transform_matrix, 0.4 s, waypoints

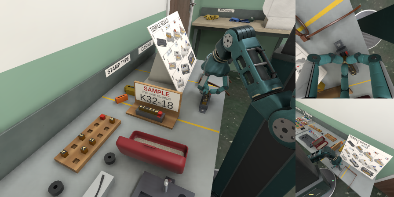R -58 -266 31, 3 -2 -100, 62 79 0, 11, tips 0 -14 136, 11 7 136, -13 7 136. Base. Camera 497 -52 395, -57 -57 -59, -71 71 0
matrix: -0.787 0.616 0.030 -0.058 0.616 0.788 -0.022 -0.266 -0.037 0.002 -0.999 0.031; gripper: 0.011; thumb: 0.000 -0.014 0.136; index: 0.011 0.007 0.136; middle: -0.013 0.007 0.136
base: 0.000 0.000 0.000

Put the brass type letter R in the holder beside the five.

matrix: -0.787 0.616 0.030 -0.058 0.616 0.787 -0.022 -0.266 -0.037 0.002 -0.999 0.028; thumb: 0.000 -0.015 0.136; index: 0.012 0.007 0.136; middle: -0.014 0.007 0.136
